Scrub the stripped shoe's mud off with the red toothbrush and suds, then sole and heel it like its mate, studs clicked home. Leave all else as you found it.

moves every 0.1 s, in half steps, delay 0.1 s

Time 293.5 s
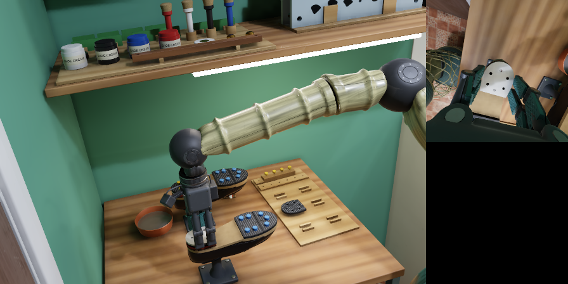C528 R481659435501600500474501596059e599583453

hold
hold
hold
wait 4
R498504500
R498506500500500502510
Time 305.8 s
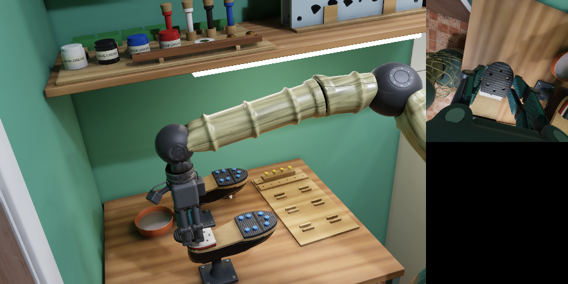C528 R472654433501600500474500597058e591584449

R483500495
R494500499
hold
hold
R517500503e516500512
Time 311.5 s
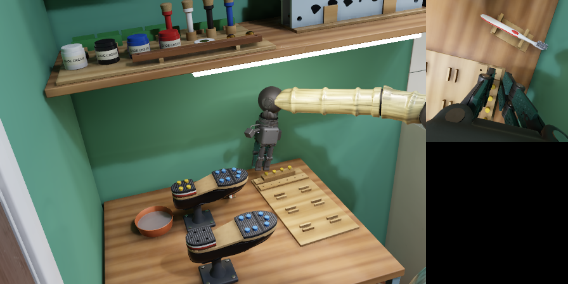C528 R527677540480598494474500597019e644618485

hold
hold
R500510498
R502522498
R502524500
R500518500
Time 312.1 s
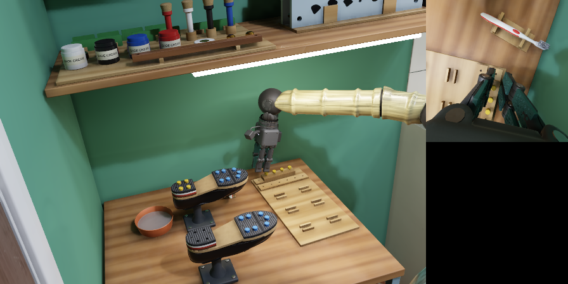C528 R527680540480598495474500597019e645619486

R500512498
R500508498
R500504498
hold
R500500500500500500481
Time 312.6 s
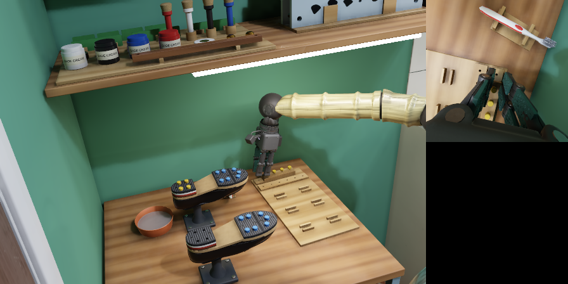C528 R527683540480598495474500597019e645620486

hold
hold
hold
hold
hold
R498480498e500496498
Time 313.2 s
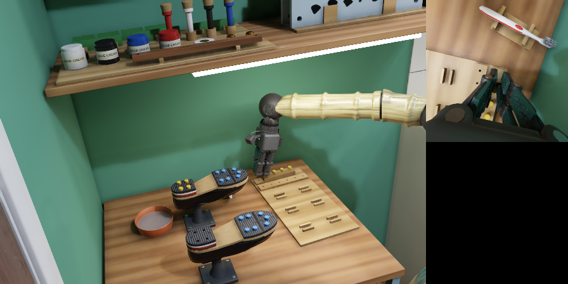C528 R527683540480598495474500597011e645620486

R499464496e499488496
R502462488e505484495
R502470473e513482494
R502470449e523474490
R502468425e532466487
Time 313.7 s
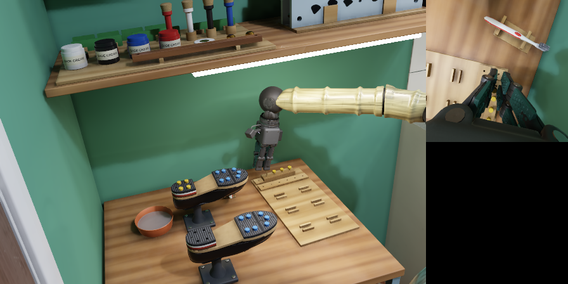C528 R527675536480598495474500597011e648615484

R501464407e534462484
R500462401e530462483
R497462401e523462482
R492462400e517462481
R490462400e511462480
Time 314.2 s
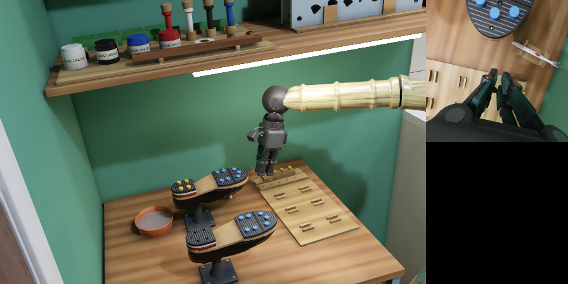C528 R527666513480598495474499597011e655606481

R488462401e505462481
R486460401e499462480
R482460402e493462479
R479462404e486462478
R477460404e482462478
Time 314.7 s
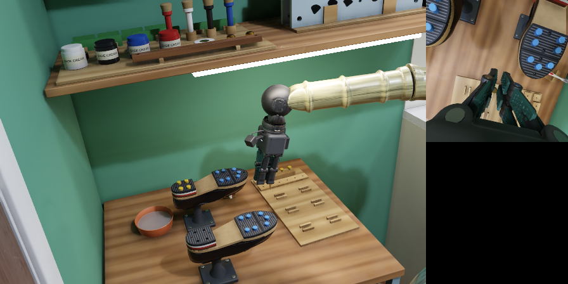C528 R524655483480598495474500597011e655593473

R472460403e476462477
R467462406e470462476
R463464407e463464473
R459466407e457466472
R453468410e449468474
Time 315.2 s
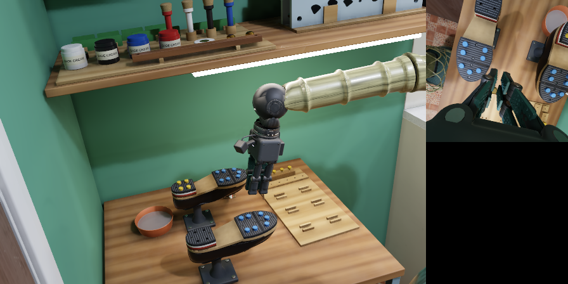C528 R515645457481598495474500597011e646582466

R446470415e441468473
R437478421e433472470
R428484426e422480470
R415494439e414488471
R409504450e407498474
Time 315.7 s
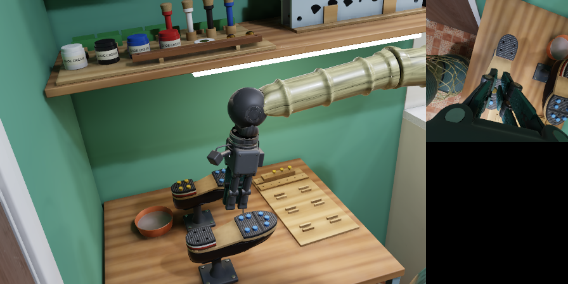C528 R498639435481598495474500597011e625576458

R406518470e408510480
R411526488e415518485
R431526499e436520492
R452520504e457516495
R476510504
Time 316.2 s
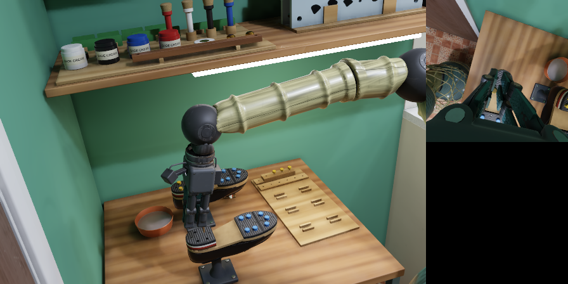C528 R476644429481598494474501597011e605580454

hold
hold
hold
hold
hold
R513502504
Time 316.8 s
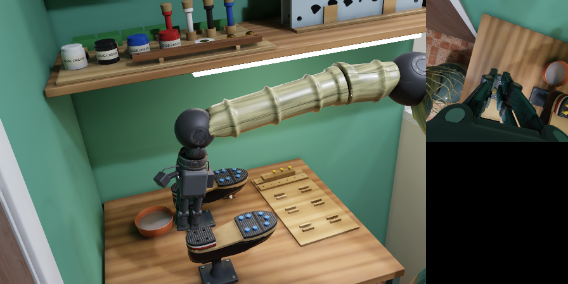C528 R474645429480598494474500597011e604580454

R523504506
R525508506
R521512505
R511516502
R504514501
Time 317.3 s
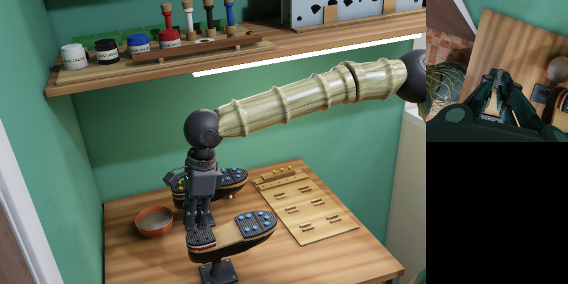C528 R479647431480598494474500597011e609579456

R500512500
R500512500e499508506
R500512500e499508506
R500510500e499506504
R500508500
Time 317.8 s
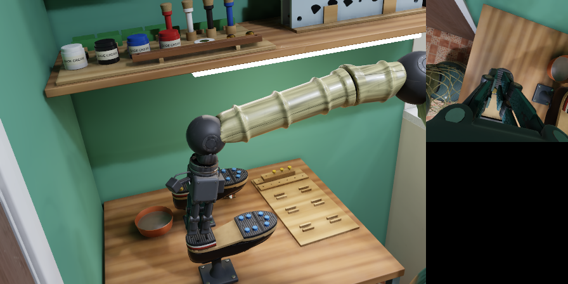C528 R480650431481598494474501597011e609581457

hold
hold
hold
R498508500
R498518500
R498526500
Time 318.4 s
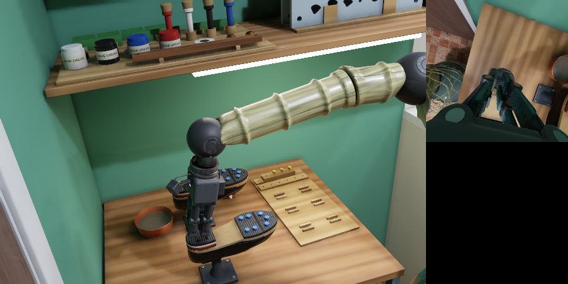C528 R480652431481598494474501597011e609581457

R498526500
R498526500
R494526501
R492528501500498502500
hold
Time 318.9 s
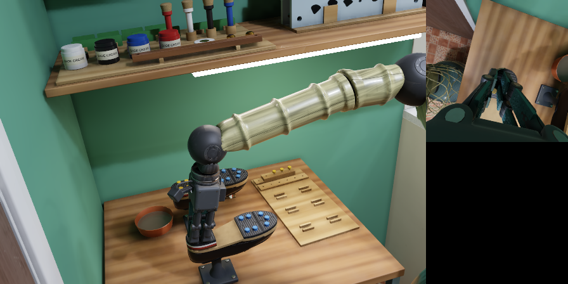C528 R480655431481598495475500597011e608582457

hold
hold
R494510501e503508508
R498498500e507504505
R498496500e505500503
Re502498502
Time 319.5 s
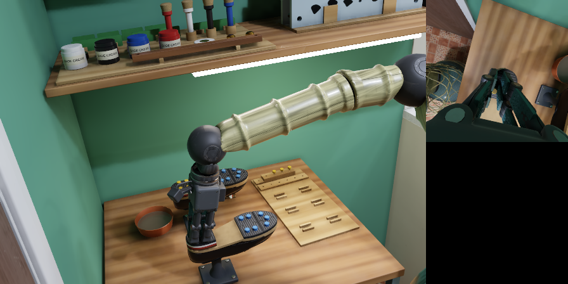C528 R480656431481598494474500597011e608582458

hold
hold
R496496501500500500510
R496496501500500500507
R498496500
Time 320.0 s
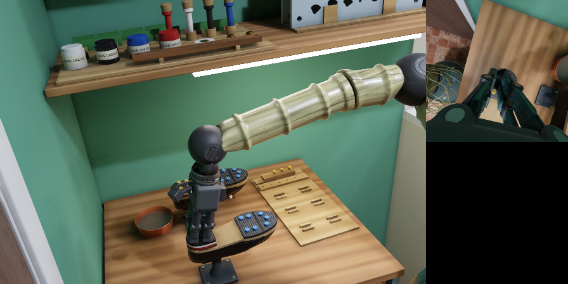C528 R479655431481598495474500597021e608582457

hold
hold
hold
R502488502
R507474509
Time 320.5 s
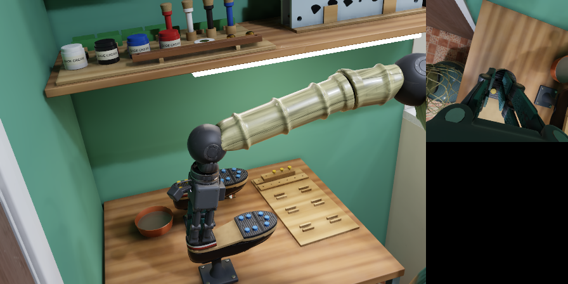C528 R480654431480598494474500596018e609582457

R521472527
R536478549e544504519
R553486568e562510531
R565492579e572512533
R569498580e576516532
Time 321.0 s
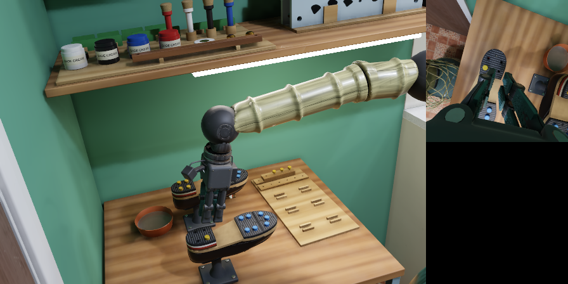C528 R489649443480598495474500597018e618582461

R570504582e573518529
R568510582e571520527
R568514582e569524526
R566520583e565526524
R562524583e560528523
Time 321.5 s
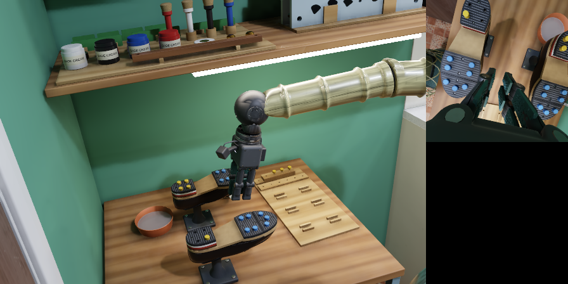C528 R508651466480598494474500596018e638587469

R560528584e556530521
R558532584e552532520
R554534587e546534521
R549534589e540536520
R543538590e531536517
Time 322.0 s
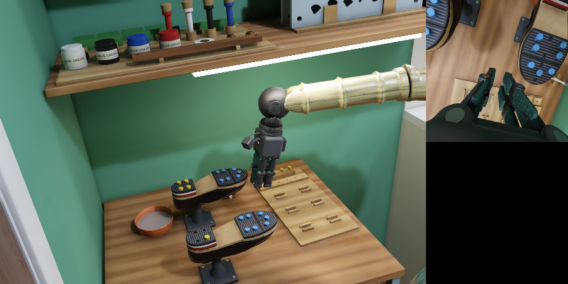C528 R525660492480598494474500596018e656598477

R539538591e523536517
R533538592e513538518
R526536597e505538517
R520536600e493536517
R514534599e482534517
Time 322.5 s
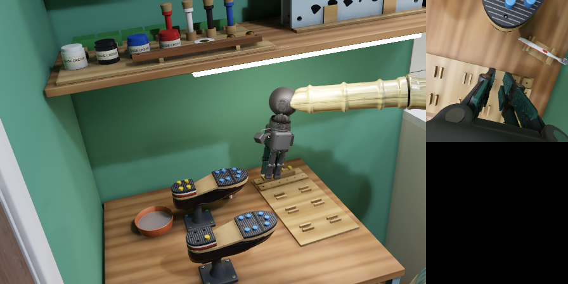C528 R533670519480598494474501596018e659609482

R505530598e472536517
R501526593e466534516
R498520575e466528514
R496512551e473518508
R496504525e486506502
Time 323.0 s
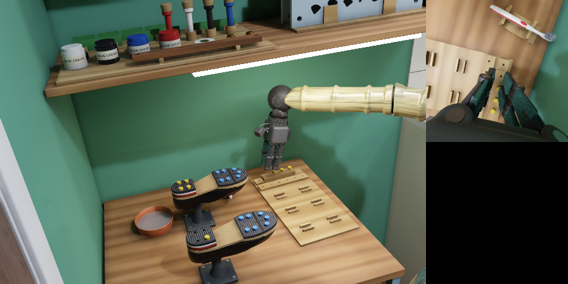C528 R534677540480598494474501596018e652617485

R497500507e496502501
hold
hold
R500512498
R499522496
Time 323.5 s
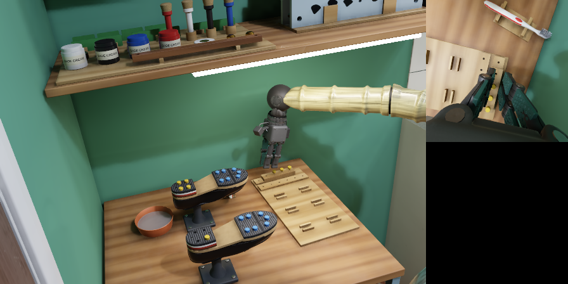C528 R534678542480598495474500596018e650618486

R498524498
R498518498
R500512498
R500508500
hold
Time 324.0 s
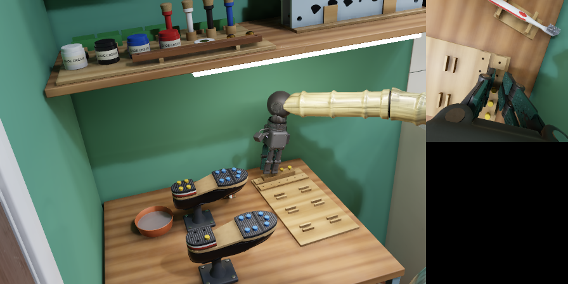C528 R534683542480598495474500596018e651620486

hold
R500498498500500500482
hold
hold
hold
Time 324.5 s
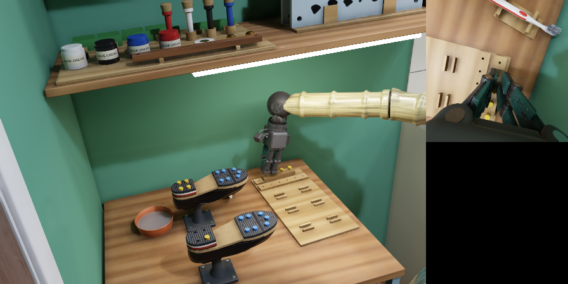C528 R534683542480598495474500596011e651620486

hold
hold
R500480500
R500462498
R502460486e505484495
R503470469e515482494
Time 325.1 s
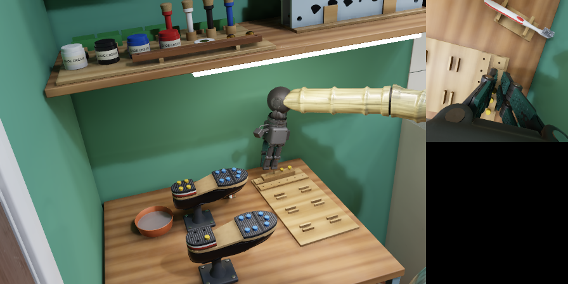C528 R534677540480598495474500596011e651617485

R503470443e527474490
R503464417e536464484
R500462401e536462482
R496462397e527462481
R494464398e521462480
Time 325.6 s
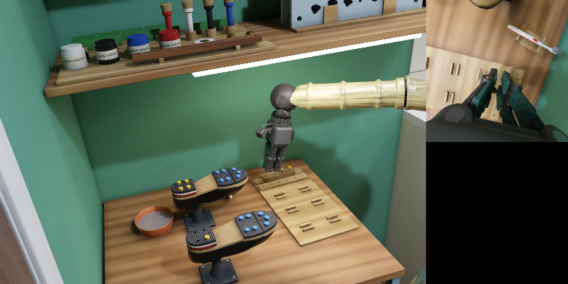C528 R534668518480598495474499597011e660607481

R490462396e515462479
R485460395e507462481
R481460396e501462480
R479462396e493460479
R476462399e487462480
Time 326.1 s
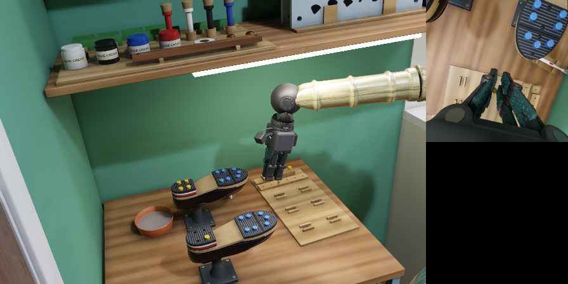C528 R531658493480598495474499597011e662599476

R470462399e478462479
R466462400e472462478
R460464403e464462477
R454464404e456462477
R447468407e448464476
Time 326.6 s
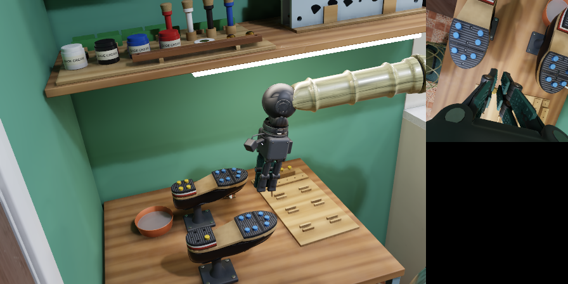C528 R521648463481598495474500597011e653585468

R441472410e439468475
R430478418e429472475
R420482428e419476474
R410490441e409486476
R402498455e403496479
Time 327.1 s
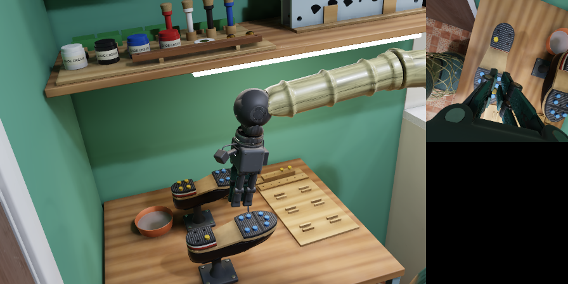C528 R504642443481598495474500597011e637578462

R399508474e402506481
R403516489e406516484
R423518500e428520491
R446514505e450516494
R473506506
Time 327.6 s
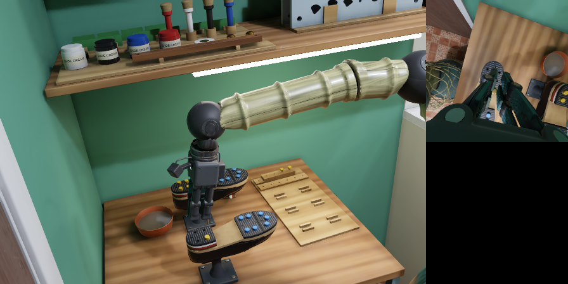C528 R478645438481598494474501596011e609581457

R492502503
hold
hold
hold
hold
R502504500
